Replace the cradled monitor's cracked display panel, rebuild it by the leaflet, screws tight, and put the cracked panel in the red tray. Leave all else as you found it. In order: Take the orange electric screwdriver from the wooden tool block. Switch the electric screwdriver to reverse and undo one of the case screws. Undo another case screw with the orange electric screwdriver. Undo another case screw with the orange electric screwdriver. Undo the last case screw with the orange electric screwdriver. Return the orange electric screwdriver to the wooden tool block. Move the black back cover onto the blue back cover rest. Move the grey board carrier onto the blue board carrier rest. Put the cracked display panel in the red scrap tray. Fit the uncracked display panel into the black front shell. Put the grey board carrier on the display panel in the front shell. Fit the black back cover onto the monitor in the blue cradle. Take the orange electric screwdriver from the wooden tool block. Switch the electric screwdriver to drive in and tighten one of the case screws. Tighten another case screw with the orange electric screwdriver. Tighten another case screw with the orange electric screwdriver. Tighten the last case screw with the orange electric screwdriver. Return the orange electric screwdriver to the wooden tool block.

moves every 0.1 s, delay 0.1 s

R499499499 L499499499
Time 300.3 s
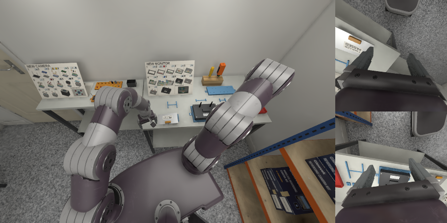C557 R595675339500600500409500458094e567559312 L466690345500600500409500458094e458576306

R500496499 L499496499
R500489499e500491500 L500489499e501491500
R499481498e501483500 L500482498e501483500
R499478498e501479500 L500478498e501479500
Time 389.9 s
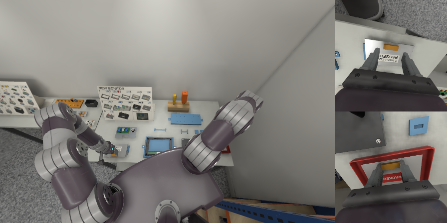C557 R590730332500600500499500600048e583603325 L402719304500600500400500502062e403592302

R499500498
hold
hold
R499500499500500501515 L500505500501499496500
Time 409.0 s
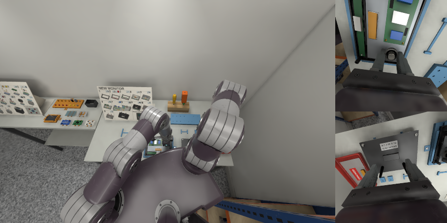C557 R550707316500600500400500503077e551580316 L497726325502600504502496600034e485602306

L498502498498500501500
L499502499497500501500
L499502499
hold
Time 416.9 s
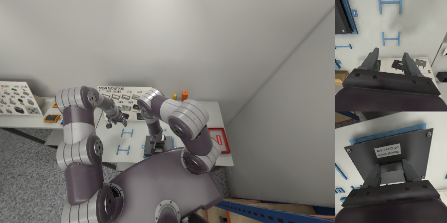C557 R483718319500600500400500503060e486591316 L416694348500600500403500524066e427579310

R502499498500500501500
R503499499
R503499501
R502499502
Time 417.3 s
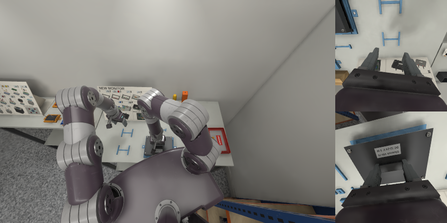C557 R483718318499600500400499503060e486591317 L416694348500600500403500524066e427579310

R500499502
R498499501
R497499499
R497499497
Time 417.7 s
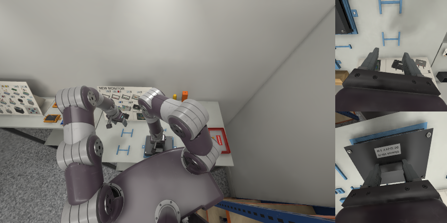C557 R483719319500600499400500503060e486592317 L416694348500600500403500524066e427579310

R500499496
R501499497
R502499498
R503499500
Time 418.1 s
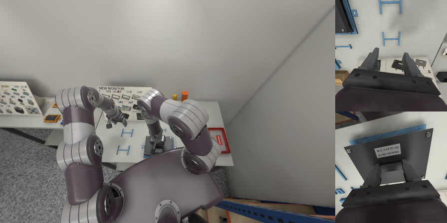C557 R482719318500600500400500503060e485592316 L416694348500600500403500524066e426579310

R503499501
R502499502
R500499502
R498499500
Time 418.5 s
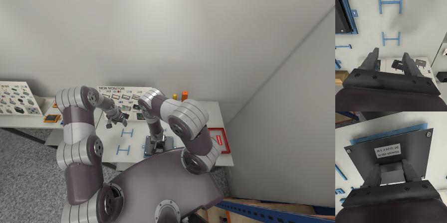C557 R483719319499600500400499503060e486592317 L416694348500600500403500524066e427579310

R497499499
R499499498
R501500498
hold
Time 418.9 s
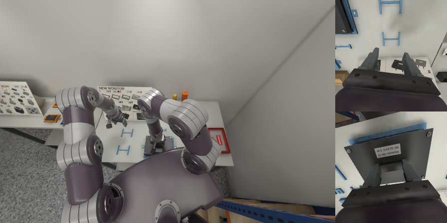C557 R483719319500600500400500503060e486592317 L416694348500600500403500524066e427579310

hold
R501499499
hold
hold
R501500499
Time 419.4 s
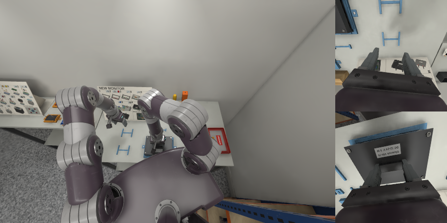C557 R483719319499600500400499503060e486592317 L416694348500600500403500524066e427579310

R501502499
R500503499
R500502499
R500501499
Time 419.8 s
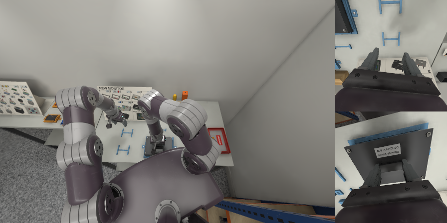C557 R483721319499600500400499503060e485593317 L416694348500600500403500524066e427579310

R501500499
R501500499
R501500499
hold
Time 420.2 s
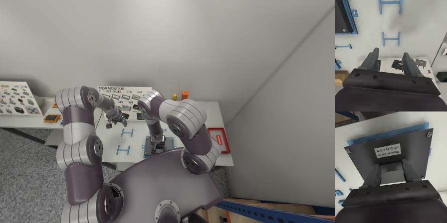C557 R483721319499600500400499503060e485594317 L416694348500600500403500524066e427579310

hold
R500500499500500500517
hold
hold
hold
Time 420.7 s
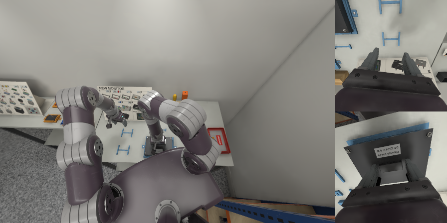C557 R483722319499600500400499503077e485595317 L416694348500600500403500524066e427579310

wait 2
R501499500
R501496500
R501490499
R501474499
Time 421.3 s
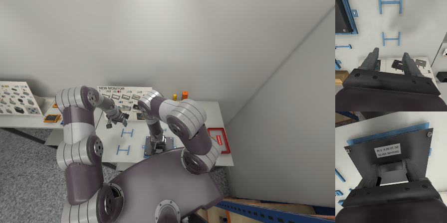C557 R483721319499600500400499503077e485594317 L416694348500600500403500524066e427579310

R501459500500499499500e507461495 Le499501500
R503459504500497499500e507461500 Le500501500
R508467509500494500500e508468507 Le500501500
R514471518500488500500e513472516 Le500501500
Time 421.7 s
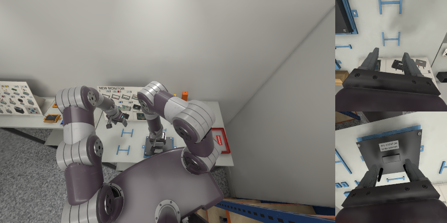C557 R484707320500600500400500501077e488580316 L416694348500600500403500523066e427579310

R519472525500483499500e523474515
R522472529500482499500e525474516 Le500500500
R522471529500481499500e522473521 Le500501499
R522471529500481500500
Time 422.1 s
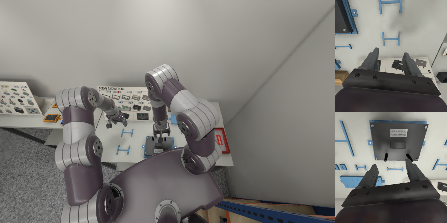C557 R491695329500600500402500480077e496568323 L416694348500600500403500524066e427580309

R521471530500481500500e526475511
R521471530500481499500e529478500 Le500501500
R520470530500481500500
R523474530500481500500
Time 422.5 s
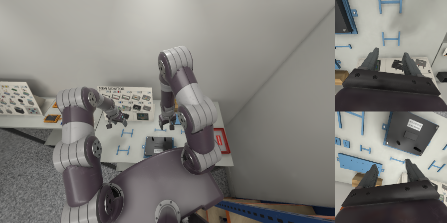C558 R500683342500600500412500453077e507557328 L416695348500600500403500524066e427580309

R522477533501481500500
R522484536501481499500
R523489540500481499500
R523494543500482499500
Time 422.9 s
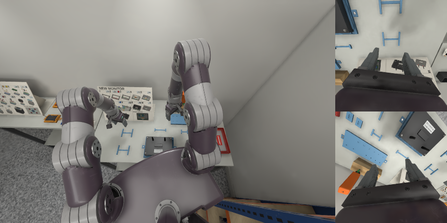C557 R509674356499600500429499430077e517553328 L416694348500600500403500524066e426580309

R523498545501482499500
R523499546501481499500
R523499546501481499500
R523499546501481500500
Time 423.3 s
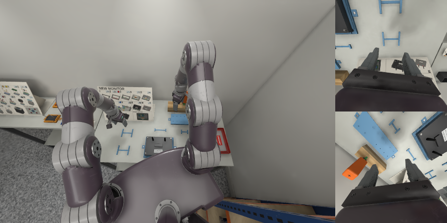C557 R518672373499600499448499415077e524558335 L416695348500600500403500524066e427580309

R523500546501481500500
R523500545501481500500
R522499544501481499500
R518499536502485499500
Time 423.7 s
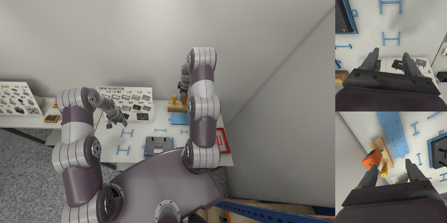C557 R527672393499600499474499404077e530568344 L416695347500600500403500524066e426580309

R512499526502489500500
R506499513
hold
hold
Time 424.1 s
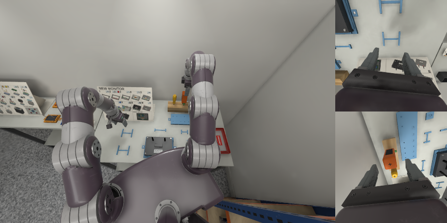C558 R534672407499600499494499400077e533576349 L416695347500600500403500524066e426580308

hold
hold
R500499499
R498502500499499499490
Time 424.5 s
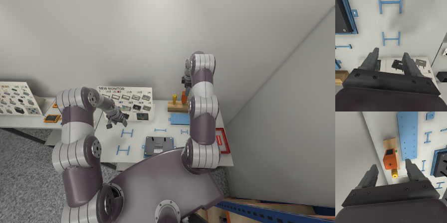C557 R534673407500600500494500400077e533576349 L416695347500600500403500524066e426580309

R495508502498499498500
R495518502499499498500
R497528500
R499532499
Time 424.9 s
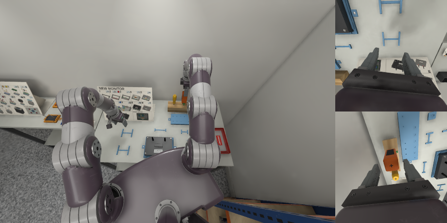C557 R533679408502600498495498400067e532581351 L416695347500600500403500524066e427580309

R500532498
R500525498
R500513498
R499504498
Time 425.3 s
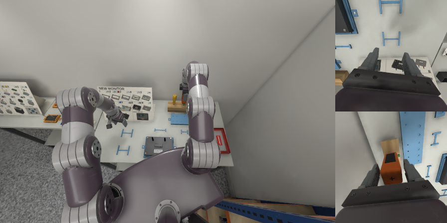C558 R533691408502600498495498400067e531590354 L416695347500600500403500524066e426580309

hold
hold
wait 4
R499498498
hold
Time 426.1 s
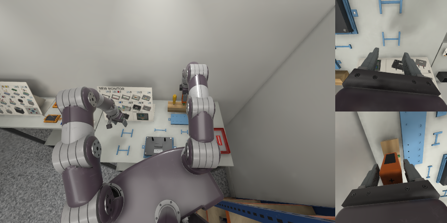C558 R533692408502600498495499400067e532591354 L416695347500600500403500524066e426580309

hold
hold
R500499499500500500460 L500499499500500500528
R500499498500500500460
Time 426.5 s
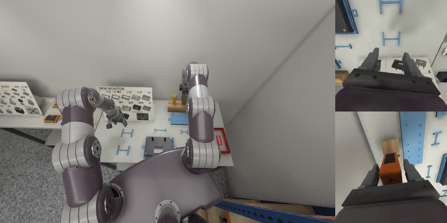C558 R533692408502600498495499400067e532590354 L416695347500600500403500523067e426580309

R499499498500500500460
R499499499500500500490
R499497499500500500490 L504497497501499500500
R499495498500500500490 L511493496501497500500
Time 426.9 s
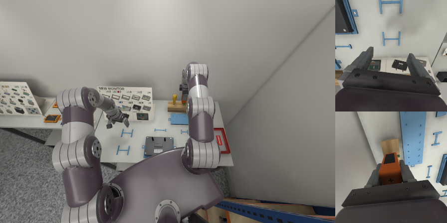C557 R533692408502600498495499400046e531590354 L416694347500600500403500523094e427580309

R499485498 L520488495502495502500
R499469499 L526484493505494506500
R499458499 L528482493508494509500
R499456498 L527483493511494510500
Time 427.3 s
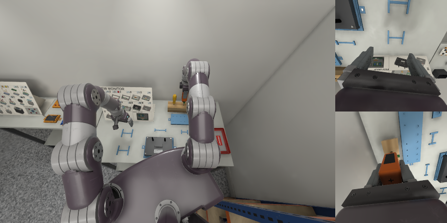C558 R533684407502600498495498400046e531586352 L426689345493600505402493516094e433574306

R495460496500502500500 L526484495513494510500
R490467491500506500500 L527484496514494508500
R483473485500510499500 L527484497515495506500
R476474478500514499500 L526484496516495504500
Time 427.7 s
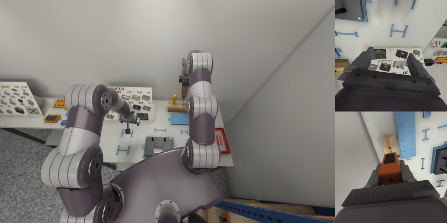C558 R530670406502600499491499400046e530575348 L436683345480596521403478506094e447566299

R471474474500516500500 L524485494516496503500
R471474473500518501500 L524485494516496502500
R471474473500518500500 L525485495516496500500
R471474474500518500500 L526485496517497499500
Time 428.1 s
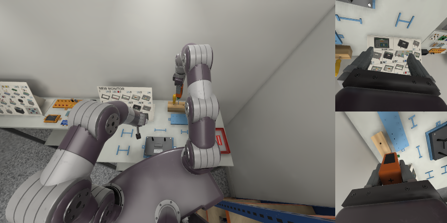C557 R518658396502600499465500406046e524563340 L449675344472585544404473492094e456567285

R471475474500518500500 L525485497517498498500
R471476473500518500500 L524485497517499496500
R471479473500517500500 L524485496516500494500e504504479
R471483473500517501500 L524485496516500493500e505501485
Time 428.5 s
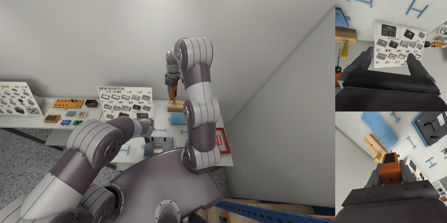C557 R506649385502600499441500419046e518553330 L460669343474572564403480484094e459569272

R471487473500518501500e495492489 L524485497516500493500e505503486
R471492473500518500500e489491485 L524485497515501492500e505504487
R471495473500518500500e489492486 L521487497513501493500e505502491
R471497473500518500500 L515490497510501494500e504502495
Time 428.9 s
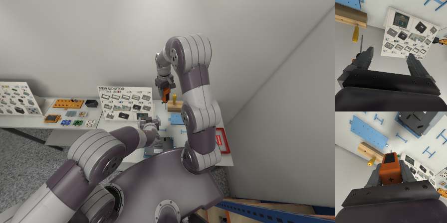C557 R493645374501600499422501438046e514547322 L471662342481558579402494481094e462570266

R471498474500517500500 L509494498506501496500e502501498
R472499474500517500500 L504497499
R471498474500518501500
R471498473500518501500
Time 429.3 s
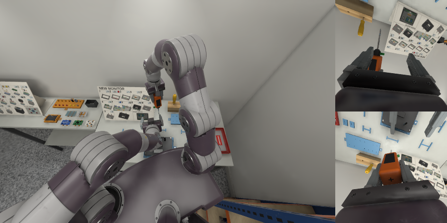C557 R481645363501600499408501460046e509545316 L474660342484553583402500481094e463571264

R475498476500515500500
R481498481500512500500
R488499488500508500500 L499500502
L498501508
